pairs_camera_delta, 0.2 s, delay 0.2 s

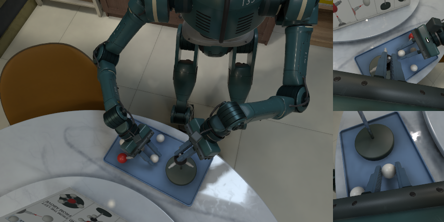R -43 167 963, 59 71 39, -60 71 -38, 30. L 42 133 821, -61 58 54, -37 -81 45, 9. Base. Camera 967, -6 -46 -89

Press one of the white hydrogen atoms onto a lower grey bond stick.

R: position x=+20 y=-34 z=-11 rotation rx=-14.4 ry=-8.2 rz=-0.8 grip=-30 | L: position x=+0 y=+0 z=+1 rotation rx=-0.1 ry=+0.1 rz=+0.0 grip=-9 | base forward=+0 left=+0 turn_left=+0.0
